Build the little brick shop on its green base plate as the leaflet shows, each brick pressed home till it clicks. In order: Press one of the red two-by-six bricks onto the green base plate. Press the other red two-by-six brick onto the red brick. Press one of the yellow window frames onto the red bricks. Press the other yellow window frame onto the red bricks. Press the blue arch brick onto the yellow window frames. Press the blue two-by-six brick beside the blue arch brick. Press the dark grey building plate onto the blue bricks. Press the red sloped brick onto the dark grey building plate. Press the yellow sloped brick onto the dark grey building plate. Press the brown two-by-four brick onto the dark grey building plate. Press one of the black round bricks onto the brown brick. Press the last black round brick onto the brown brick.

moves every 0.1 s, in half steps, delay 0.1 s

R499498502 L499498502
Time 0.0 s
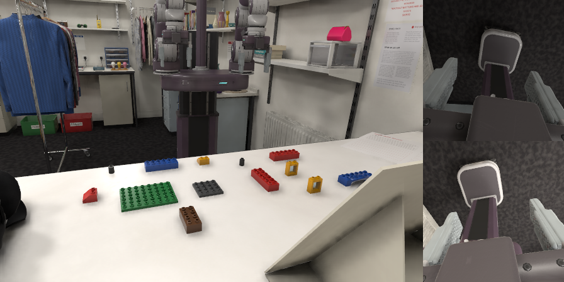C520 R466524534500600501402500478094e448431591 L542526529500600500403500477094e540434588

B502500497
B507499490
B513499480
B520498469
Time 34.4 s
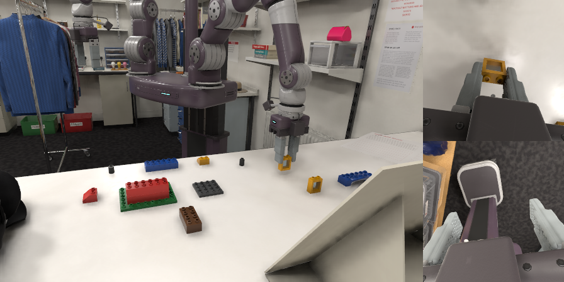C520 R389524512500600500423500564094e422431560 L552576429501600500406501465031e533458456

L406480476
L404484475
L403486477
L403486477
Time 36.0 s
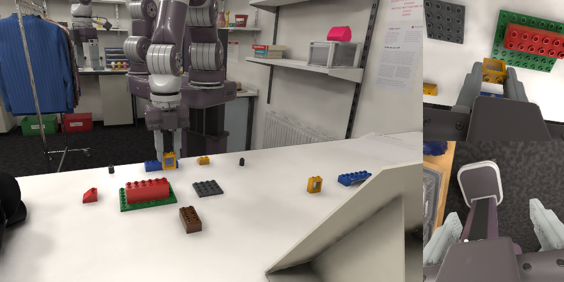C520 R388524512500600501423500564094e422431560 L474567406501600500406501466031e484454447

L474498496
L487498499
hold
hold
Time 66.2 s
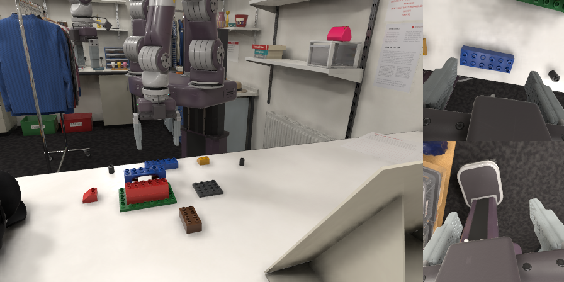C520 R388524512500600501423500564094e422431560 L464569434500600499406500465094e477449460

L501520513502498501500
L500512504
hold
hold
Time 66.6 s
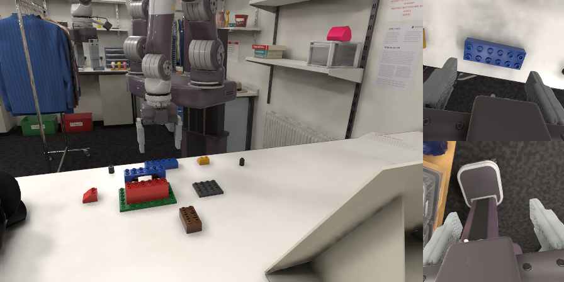C520 R388524512500600501423500564094e422431560 L465574438500600500407500464094e475451459

hold
L502520494500502500500
L505540489500504500500
L503538493
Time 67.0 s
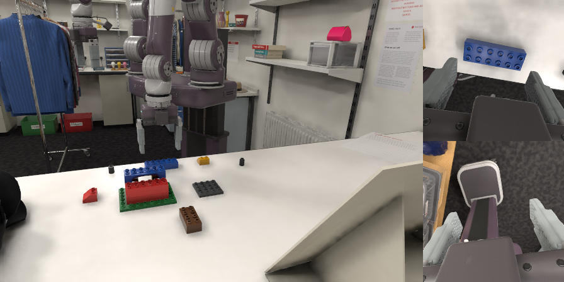C520 R388524512500600500423500564094e422431560 L465576438500600500406500465094e475452457

L501524498
L502512501
L501508503
hold
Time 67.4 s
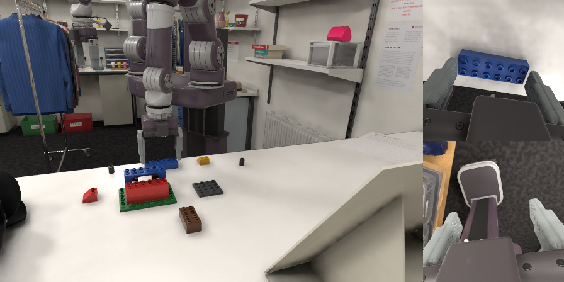C520 R388524512500600501423500564094e422431560 L465582437500600500406500466094e473457453

L501500503500500500497
L502500501
hold
L500500500
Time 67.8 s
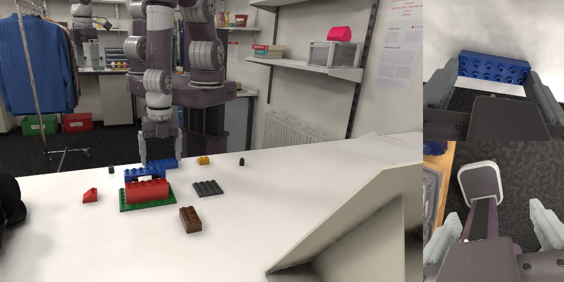C520 R388524512500600500423500564094e422431560 L465583437500600500406500466091e473458452

L499500502500500500487
hold
hold
hold
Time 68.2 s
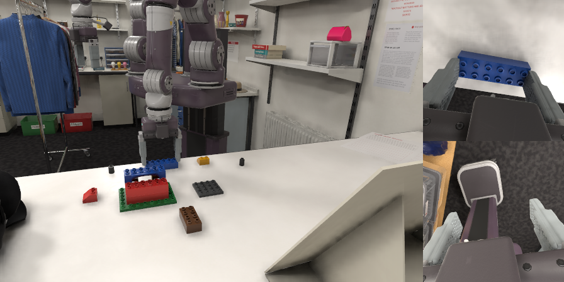C520 R388524512500600500423500564094e422431560 L465583437500600500406500466089e473458452

L502478496
L501458487
L501446466
L500444444
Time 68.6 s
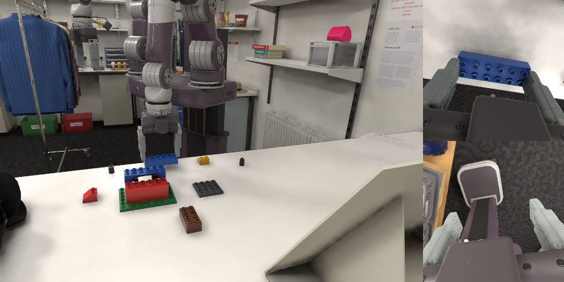C520 R388524512500600501423500564094e422431560 L465577435500600500406500466089e474455454

L498446426
L497448414
L496450410
L497452408
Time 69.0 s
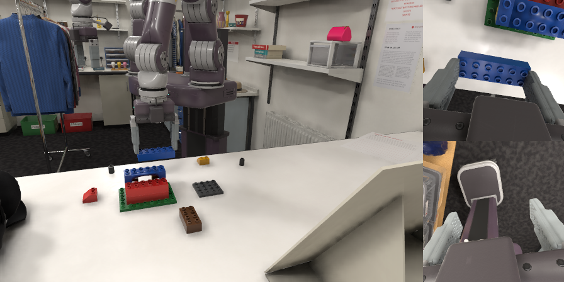C520 R388524512500600500423500564094e422431560 L465566418500600501406500466089e479451455

L498462406498500499500
L498476410
L497496425
L498514443
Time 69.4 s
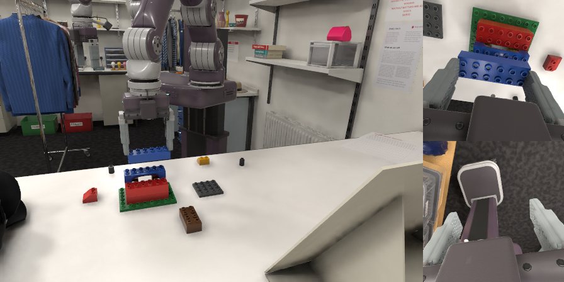C520 R388524512500600500423500564094e423431560 L465559398500600501406500466089e480454448

L500522468
L500520489
L499510502498502499500
hold
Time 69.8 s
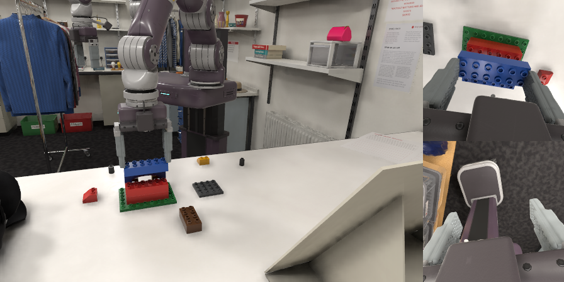C520 R389524511500600501423500564094e423431561 L465563392500600500406500466089e479460443

hold
hold
L499516502
L501532503499500502500
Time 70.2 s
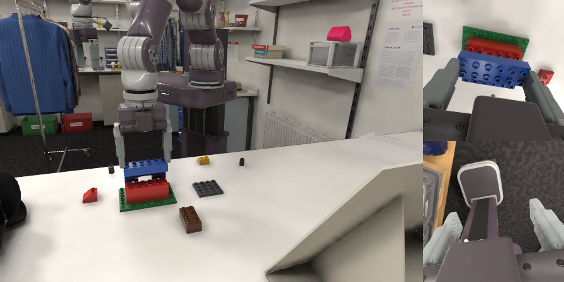C520 R388524512500600500423500564094e422431560 L465563392500600500406500467089e479461442

L500530504
L500516506
L500508506
L500506504
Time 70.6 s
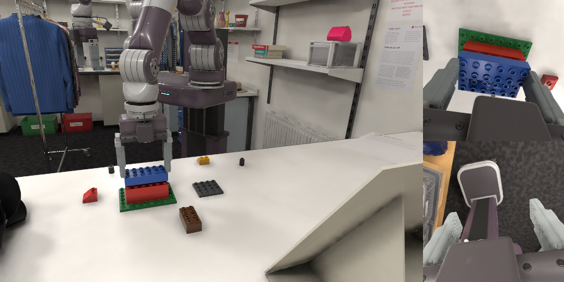C520 R389524512500600501423500564094e423431561 L465569392500600500406500467089e479464441

L500504504
L501504503
L499504502
L499502502
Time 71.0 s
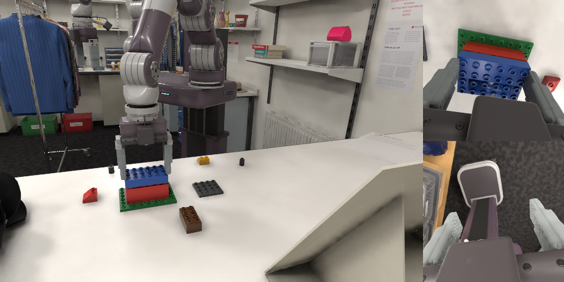C520 R388524512500600500423500564094e423431560 L465571393500600500406500467089e479464440

hold
hold
L501510503501500498500
L499518502502500496500
L501524503502500496500
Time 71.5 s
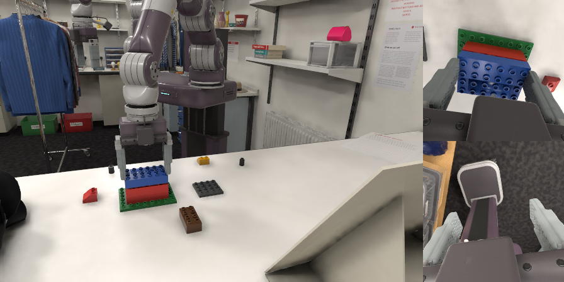C520 R389524512500600500423500564094e422431560 L464571393500600500406500467089e478465440

L501528503
L501530503
L502528501501500503500
L501528503500500504500
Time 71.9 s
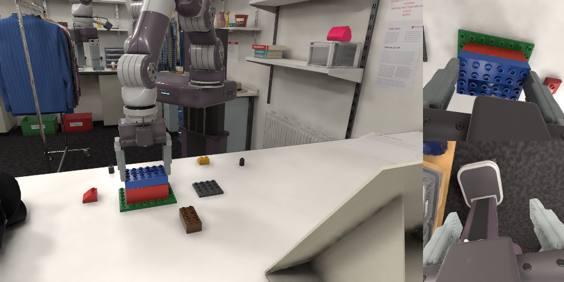C520 R389524513500600500423500564094e422431560 L464571393502600500406501467089e478466439

L501528503501500503500
hold
hold
L501512503
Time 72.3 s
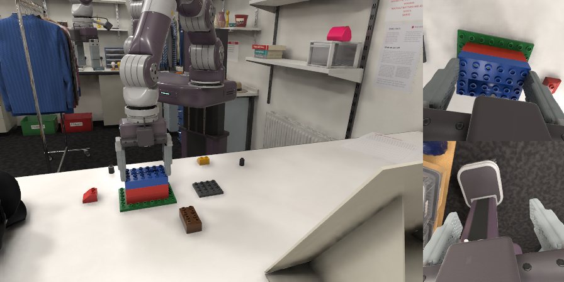C520 R388524513500600500423500564094e422431560 L464572393500600499406500467089e478466439

L501500503502500501510
L501496503
hold
L501496503
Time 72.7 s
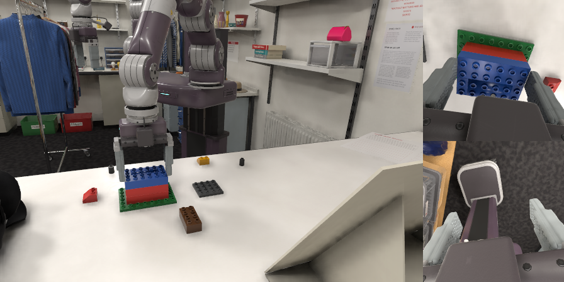C520 R388524511500600501423500564094e422432560 L464572393500600500406500467094e478465440

L501494503
L507478505
L518464510
L542466519
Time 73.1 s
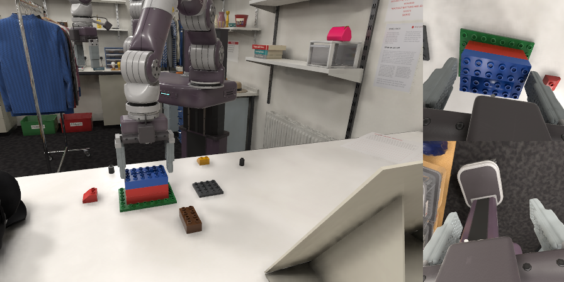C520 R388524512500600501423500564094e423431561 L466569393500600500406500467094e479464441

L567482532500498500468
L588496539
L597506543
L597510543501498498500
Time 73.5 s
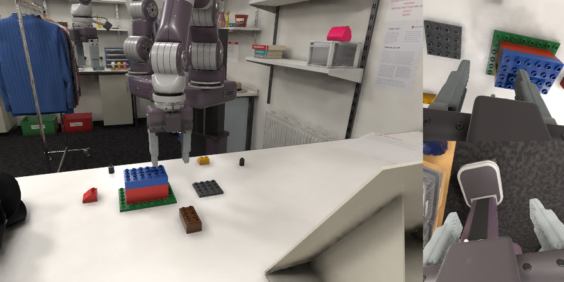C520 R389524512500600501423500564094e423431561 L481566400499600499406499466062e486457445

L590512539
L571522532501498498500
L551530523501498498500
L528528516501496498500
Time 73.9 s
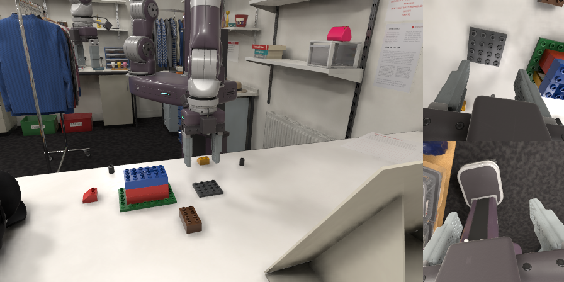C520 R389524512500600500423500564094e422431560 L497570407499600500407499464062e496455447

L510520506
L503512503
hold
hold
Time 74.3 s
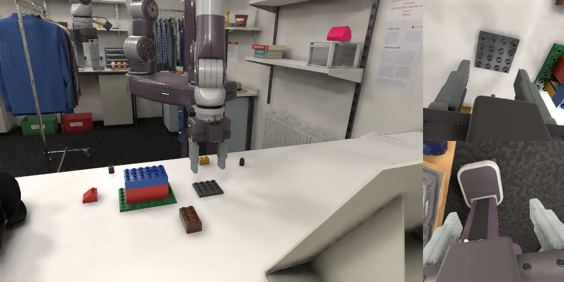C520 R389524512500600501423500564094e422431560 L500574408500600500407500463062e499458445

hold
L499518497500504500500
L498540490500506500500
L499550491
L501546498
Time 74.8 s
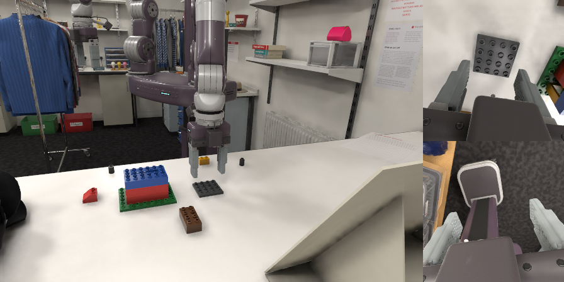C520 R389524512500600500423500564094e422431560 L500578407500600500406500465062e499461442

L499528502
L498512504
hold
L501500503500502500497
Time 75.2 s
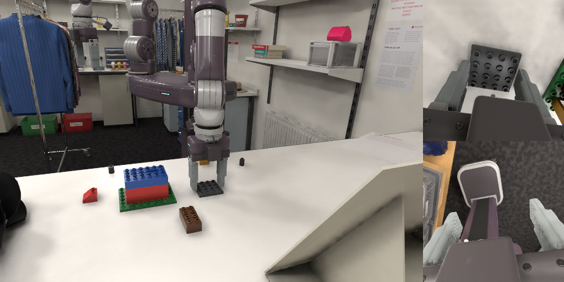C520 R389524511500600501423500564094e422431560 L500585407500600500406500465062e499466439

L501500503
hold
L499500502
L499500502498498499487
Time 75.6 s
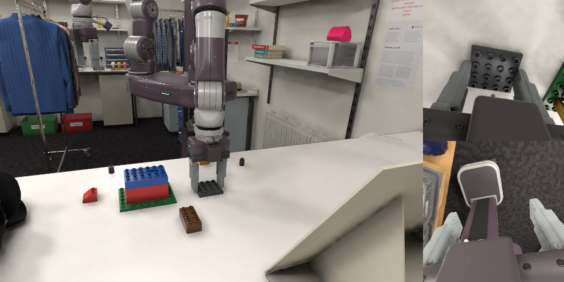C520 R389524512500600501423500564094e422431560 L500586407500600500406500466059e499467438

hold
L498498504500500500500
hold
hold
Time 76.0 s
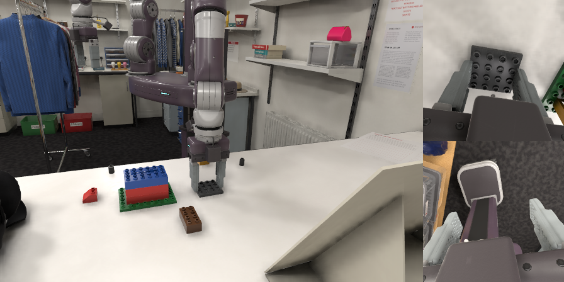C520 R389524512500600500423500564094e422431560 L500586407500600500406500466057e499467438

hold
L501476503
L499454502
L494432500
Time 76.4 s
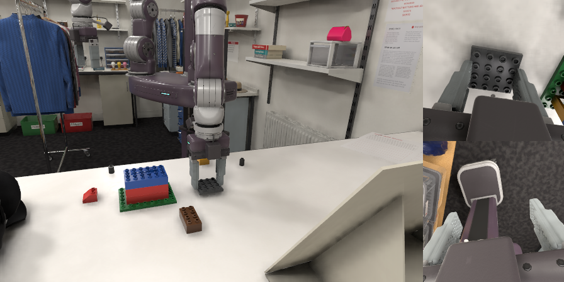C520 R389524511500600501423500564094e422431560 L500583407500600500406500466057e499465439

L483422499
L462430493
L438446487
L420466480500502500500
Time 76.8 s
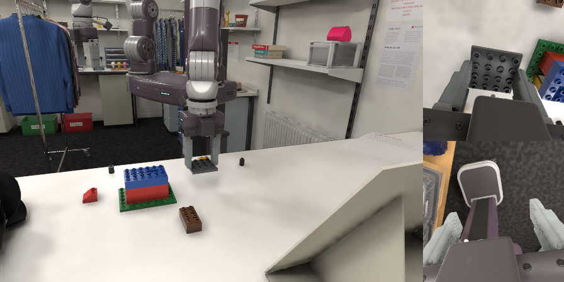C520 R389524512500600501423500564094e422431560 L494568405501600500406500466057e496456446

L410480476
L406490476
L407494479
L421498482499502502500
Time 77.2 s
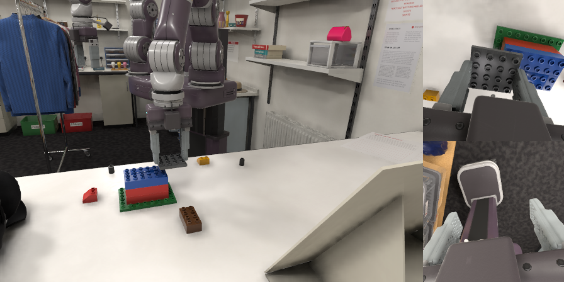C520 R388524512500600501423500564094e422431560 L475565400501600500406501466057e486456446

L436502487
L458508491
L480512496
L494508500
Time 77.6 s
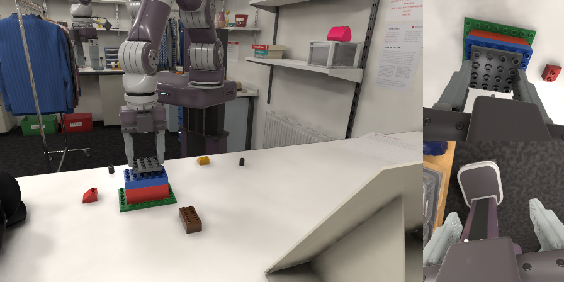C520 R388524512500600500423500564094e423431560 L464566397501600500406501467057e478460444

hold
hold
hold
L499502502500502500500
L499508502
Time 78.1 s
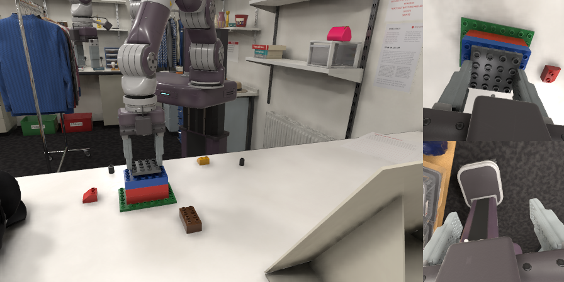C520 R389524512500600500423500564094e423431561 L463567396500600500406500467057e478461444

L501508503
L501504503
L501502503
L501504503
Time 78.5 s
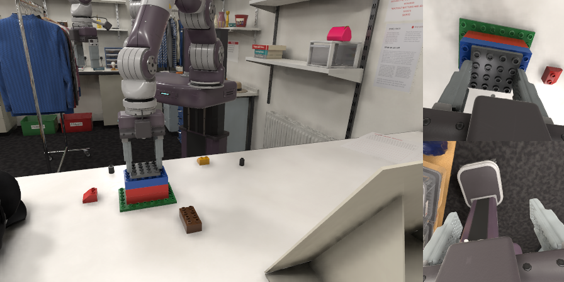C520 R388524512500600501423500564094e422431560 L463568396500600500405500468057e478462443

L501504503
hold
L501504503
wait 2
L501512503501500498500
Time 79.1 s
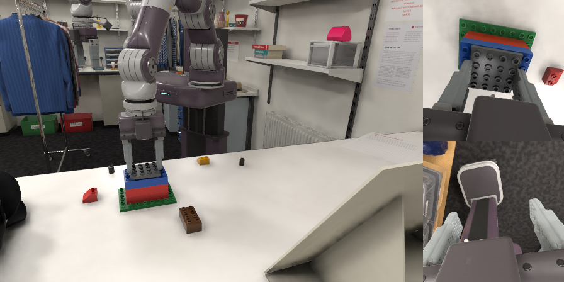C520 R388524512500600500423500564094e422431560 L463569396500600500405500468057e478462443

L501520503502500494500
L501528503503500493500
L501536503
L501536503503500499500
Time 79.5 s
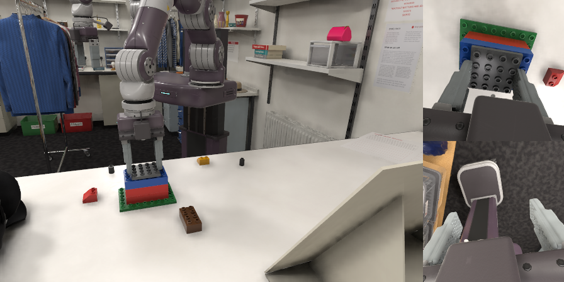C520 R389524513500600500423500564094e422431560 L463569396503600500405503468057e477463442

L501536503502500505500
L501536503501500509500
L501536503499500508500
L501534503502500501500
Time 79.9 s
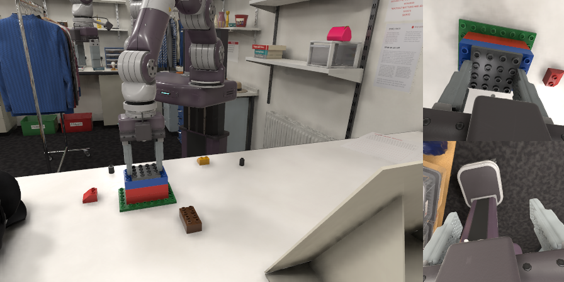C520 R389524513500600500423500564094e422431560 L463570396500600499405500468057e477464442

L501534503503500497500
hold
hold
hold
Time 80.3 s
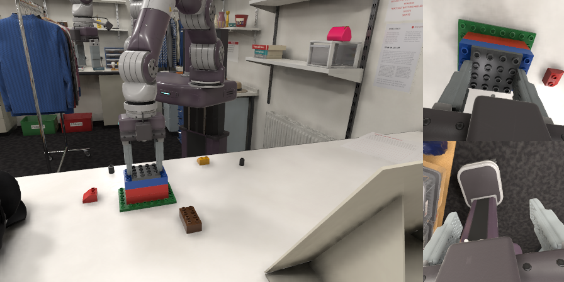C520 R389524513500600500423500564094e422431560 L463570396500600499405500468057e477464442

L501516503503500499500
L501500503503500499514
L501496503
L501496503502500501500
hold
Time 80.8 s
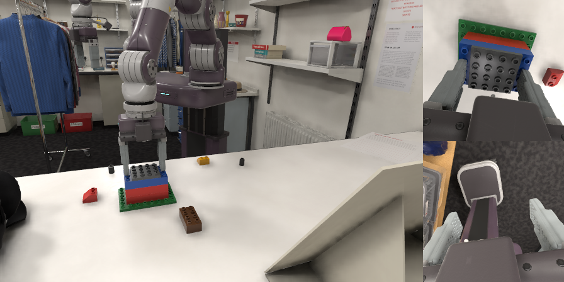C520 R388524511500600501423500564094e423432560 L463570396500600500405501468071e477463442

L500494506
L494478504
L485464500
L463470500
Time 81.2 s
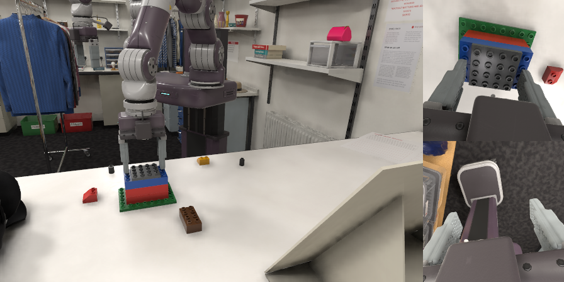C520 R389524512500600500423500564094e423431561 L463568397500600500405500468071e478462443

L443486502500500500460
L432504502500498500460
L430514501500498500460
L432520502499498502484
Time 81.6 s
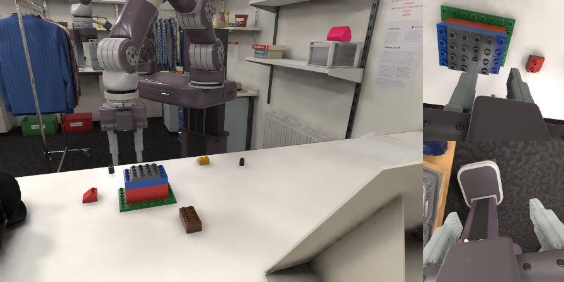C520 R388524512500600500423500564094e423431560 L452565396500600501405500467030e472462444

L435524501
L439526501
L445526501
L464522503
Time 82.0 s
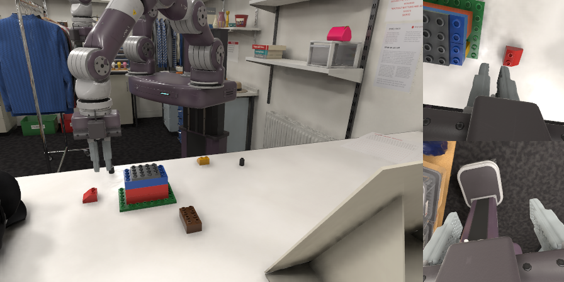C520 R388524512500600500423500564094e423431561 L437570395500600501406500467014e464469443

L484518502
L495510502497498501500
hold
L502498501500500500500
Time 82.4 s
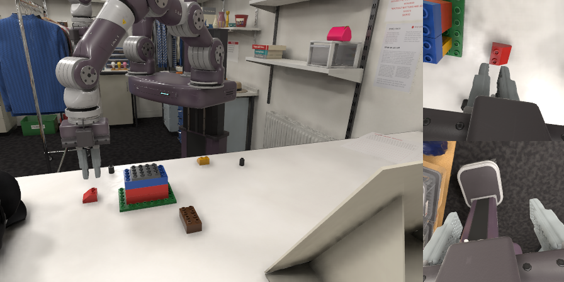C520 R388524512500600500423500564094e423431561 L432574395500600500406500466014e460473442

L502498501
hold
L502502501
L502520494
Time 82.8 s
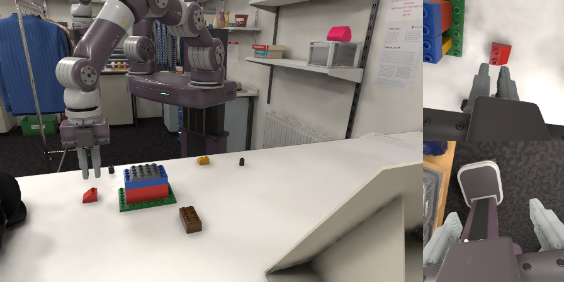C520 R388524512500600500423500564094e423431561 L432574395500600500406500466014e460473442

L503536488
L501534492
L501522498
L499514502
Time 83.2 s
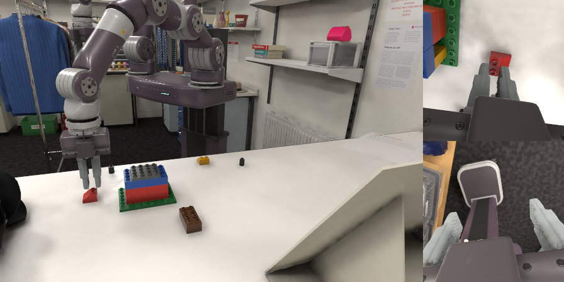C520 R388524512500600500423500564094e423431561 L432580393500600500406500466014e460479439

L501510503
hold
hold
L501498503500500500486
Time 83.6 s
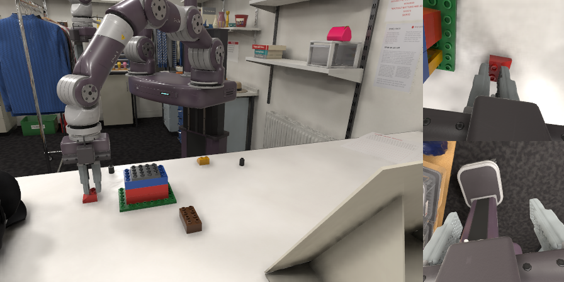C520 R388524512500600500423500564094e423431561 L432582393500600500406500466014e459480439

hold
hold
hold
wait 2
L502480501
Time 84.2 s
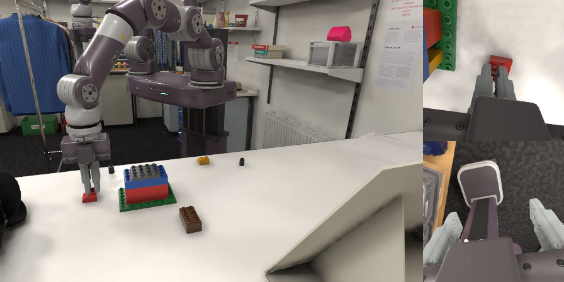C520 R388524512500600500423500564094e423431561 L432582393500600500406500466009e459480439

L502460501
L503450503
L503452503500502500500
L507454503500512500500
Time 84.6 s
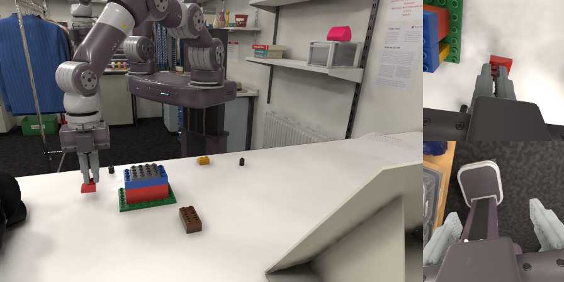C520 R388524512500600501423500564094e423431561 L433575394500600500406500466009e460476441

L510454502500526500500
L516456502500540500500
L524460506501548498500
L532470507501552498500
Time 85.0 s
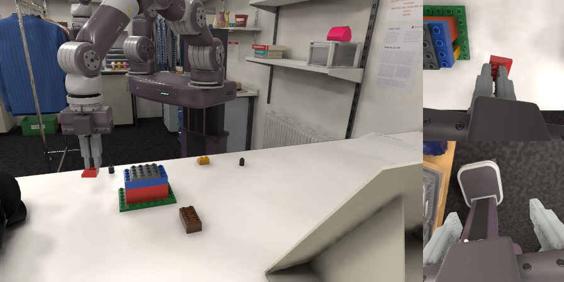C520 R388524512500600501423500564094e423431561 L435565394500600500401500488009e463469443

L540480508500554500500
L544488509500556500500
L546490510501556498500
L546490508501558498500
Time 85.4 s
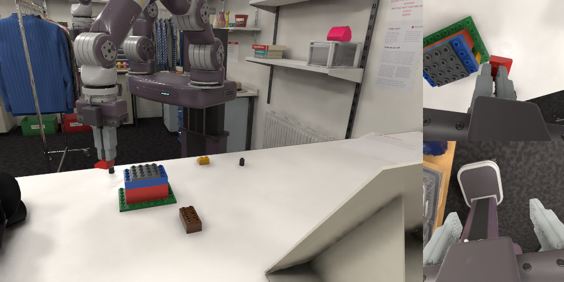C520 R388524512500600501423500564094e423431561 L444562395499600500404500529009e468463445

L546490508501558498500
L546490510500556500500
L544490509500556500500
L544494509501556498500
